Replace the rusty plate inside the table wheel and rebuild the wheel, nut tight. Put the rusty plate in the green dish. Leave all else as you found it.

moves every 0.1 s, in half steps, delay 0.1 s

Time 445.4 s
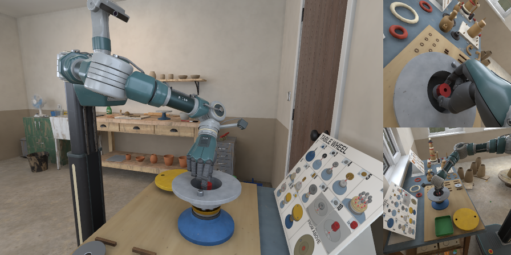C509 R513562381500600500477500403014t516526624i515566625m506544571r490540563l479539557e449489374

R499500502502382501500m500500497r500500497l500500498e430470442
R499500502502384501500m500500497r500500497l500500498
R498502503502384501500
R496502502502382501500t500517495i503484495m500500497r500500497l500501498e417482456
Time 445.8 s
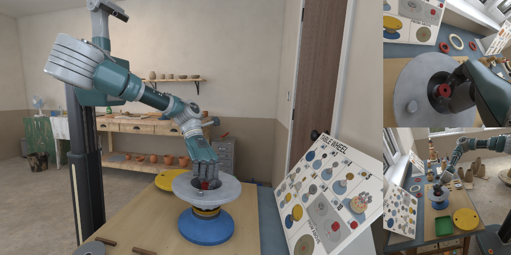C509 R513562381500600499555500417014t516526624i515566625m506544568r491540560l479539554e436483363

R496502502502384501500
R496502502502400501500e453474478
R496504502502418501500m500501497r499501498l500501498e477468488
R496504502503428502500
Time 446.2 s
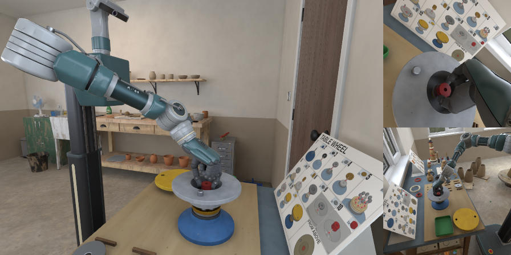C509 R513562381500600499597500477013t516527624i515567625m506544565r491540558l479540553e422478356

R496502500503438502500
R496502500502448501500t501514496r500502499l500501499
R497502501502454501500
R497504501502458501500e497524498
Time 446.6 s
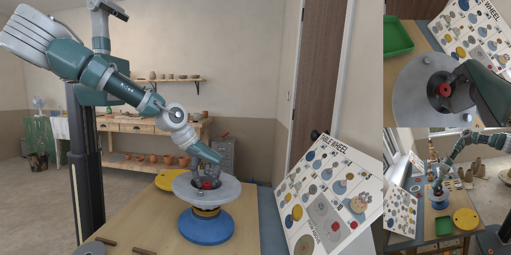C509 R513562381500600499598500519014t515527624i515567625m506545563r490542556l478542551e421472356

R497504501502458501500
R496504502501450503500e488568497
R496504502501438503500e498580503
R496504502502430504500e509582512
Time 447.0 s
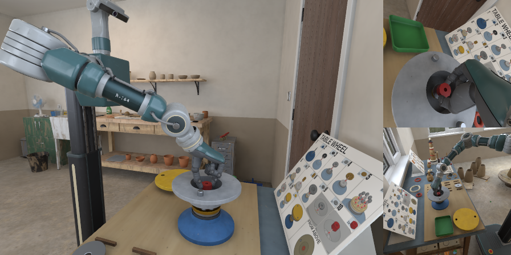C509 R513562381501600499587500550014t516527624i515567625m506545563r490542556l478542551e420479355

R496502502503418502500e530574523
R496502502502402504500
R496502502502388504500
R496500502502382504500
